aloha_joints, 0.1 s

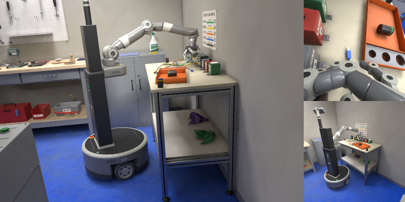R joints -4 58 -37 57 -40 103 146, 641 -306 939, -42 -51 -75, -89 38 24, 17, tips 0 -17 167, 30 -53 61, 0 23 178, -30 -54 60. Torso joints 660. Base. Camera -406 -2128 1274, 33 89 -30, 93 -37 -8
[-0.068, 1.010, -0.649, 0.999, -0.705, 1.790, 2.546, 0.11, 0.000, -0.017, 0.167, 0.030, -0.053, 0.061, 0.000, 0.023, 0.178, -0.030, -0.054, 0.060, 0.660, 0.000, 0.000, 0.000]

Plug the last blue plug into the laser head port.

[-0.055, 1.032, -0.645, 0.991, -0.695, 1.783, 2.556, 0.10, 0.000, -0.017, 0.167, 0.030, -0.052, 0.061, 0.000, 0.023, 0.178, -0.030, -0.053, 0.060, 0.660, 0.000, 0.000, 0.000]
